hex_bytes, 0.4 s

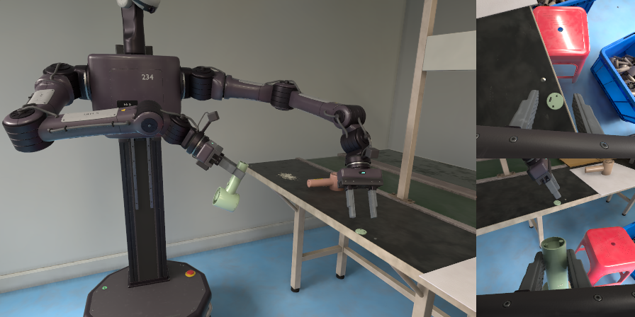R 8 251 830, 83 56 -8, -2 -11 -99, 28. L 340 353 800, -1 85 -53, -100 0 1, 46. Camera 406, 0 25 97, 100 -1 0

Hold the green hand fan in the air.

800800800800800800FFF79580D946800800800955
